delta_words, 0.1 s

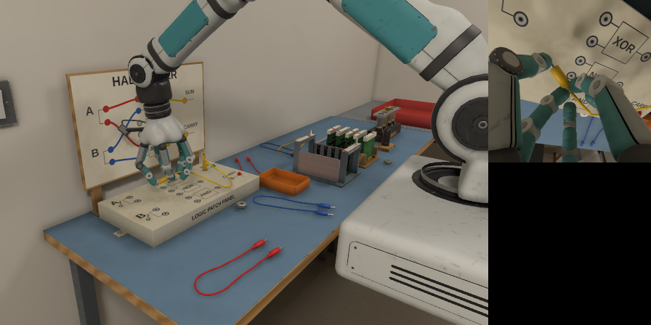R -173 342 830, 12 99 6, 90 -14 41, 52, tips 0 -45 147, 10 -2 146, 17 23 147, -17 23 147, -7 -2 146. Base. Camera 440, 0 35 94, 100 -1 0

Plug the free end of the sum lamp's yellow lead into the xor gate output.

R left 1 up 11 tipaway 0 open 1t500499500i484502491m499500500r500500500l515502490 B500500500
